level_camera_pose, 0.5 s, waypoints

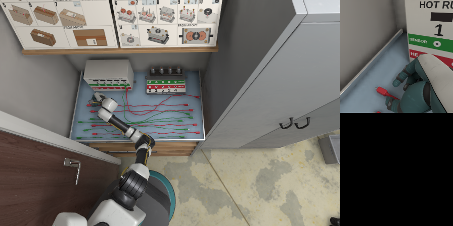R -536 1140 493, -68 71 -16, -22 1 97, 11, tips 15 29 124, 15 65 126, 7 43 74, -10 40 66, -21 39 60. Base. Camera 2094, -1 94 34, 100 1 0
R366785373432571484478501597011t500500500i500500500m500500500r500500500l500500500 B500500500

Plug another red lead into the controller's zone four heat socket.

R357795374432572484479501598011r500500499
